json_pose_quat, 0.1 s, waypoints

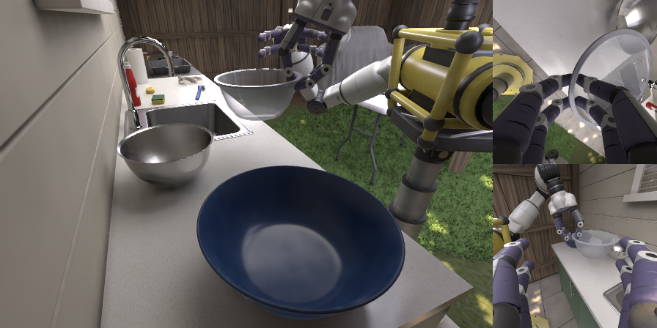R 574 -121 321, -2 100 -7, 100 2 -2, 202, tips 29 -117 235, 29 116 235, -29 116 235, -29 -116 235. L 566 193 259, 32 -4 -95, 94 -11 33, 0, tips 29 11 234, 29 -11 234, -29 -11 234, -29 11 234. Camera 620 974 427, 11 -86 -51, -99 -12 -1
{"right": {"position": [0.574, -0.121, 0.321], "rotation": [0.491, -0.516, -0.517, -0.474], "gripper": 0.202, "thumb": [0.029, -0.117, 0.235], "index": [0.029, 0.116, 0.235], "middle": [-0.029, 0.116, 0.235], "ring": [-0.029, -0.116, 0.235]}, "left": {"position": [0.566, 0.193, 0.259], "rotation": [0.123, 0.738, 0.654, 0.111], "gripper": 0.000, "thumb": [0.029, 0.011, 0.234], "index": [0.029, -0.011, 0.234], "middle": [-0.029, -0.011, 0.234], "ring": [-0.029, 0.011, 0.234]}}

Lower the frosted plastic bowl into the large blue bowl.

{"right": {"position": [0.574, -0.120, 0.321], "rotation": [0.491, -0.517, -0.518, -0.473]}, "left": {"position": [0.548, 0.261, 0.259], "rotation": [0.118, 0.699, 0.695, 0.118], "thumb": [0.029, -0.010, 0.224], "index": [0.029, 0.020, 0.218], "middle": [-0.029, 0.020, 0.217], "ring": [-0.029, -0.020, 0.217]}}
